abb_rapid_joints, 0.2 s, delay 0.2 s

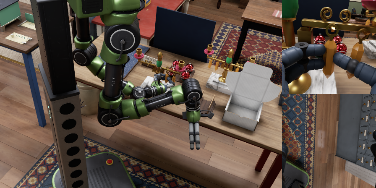R joints 21 -13 128 0 -103 100, 343 -413 209, -17 -61 -77, -51 -62 60, 126, tips 0 -75 146, 12 74 147, -12 74 147. L joints -45 -9 75 -112 -48 -148, 495 105 136, 78 62 -1, 62 -78 -1, 10, tips 0 14 129, 12 -13 130, -12 -13 131. Torso joints 722. Base. Camera -271 -1073 1221, 35 67 -66, 91 -42 5
T_ROB_R: MoveAbsJ [20.5,-12.6,127.5,0.2,-102.9,99.7], vmax, fine, tool0;
T_ROB_R: g_MoveTo 126.1;
T_ROB_R: Set_thumb [0.0,-74.9,145.6];
T_ROB_R: Set_index [11.5,73.7,146.7];
T_ROB_R: Set_middle [-11.5,73.7,146.7];
T_ROB_L: MoveAbsJ [-45.5,-8.8,75.0,-111.8,-48.2,-148.3], vmax, fine, tool0;
T_ROB_L: g_MoveTo 9.7;
T_ROB_L: Set_thumb [0.0,13.9,129.5];
T_ROB_L: Set_index [11.5,-13.0,130.3];
T_ROB_L: Set_middle [-11.5,-12.8,130.5];
Set_torso [722.5];
Set_base [0.0,0.0,0.0];

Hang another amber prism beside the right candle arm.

T_ROB_R: Set_thumb [0.0,-74.8,145.6];
T_ROB_R: Set_index [11.5,73.6,146.8];
T_ROB_R: Set_middle [-11.5,73.6,146.8];
T_ROB_L: MoveAbsJ [-44.9,-8.5,74.3,-112.5,-47.8,-147.5], vmax, fine, tool0;
T_ROB_L: g_MoveTo 0.0;
T_ROB_L: Set_thumb [0.0,10.1,127.7];
T_ROB_L: Set_index [11.5,-9.9,128.8];
T_ROB_L: Set_middle [-11.5,-8.9,128.6];
